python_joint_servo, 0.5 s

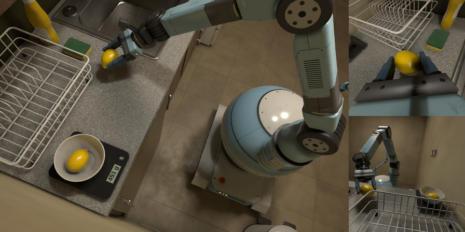R joints 102 35 7 97 -93 -34 -118, 205 -819 1003, 54 -65 -53, -77 -63 -1, 65. Camera 660 -472 1734, -42 -5 -91, -36 93 11
arm.servo_j([1.773, 0.610, 0.125, 1.692, -1.620, -0.600, -2.059])
arm.gripper.move(0.065)

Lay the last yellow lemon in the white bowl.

arm.servo_j([1.752, 0.587, 0.118, 1.698, -1.643, -0.591, -2.013])
arm.gripper.move(0.062)
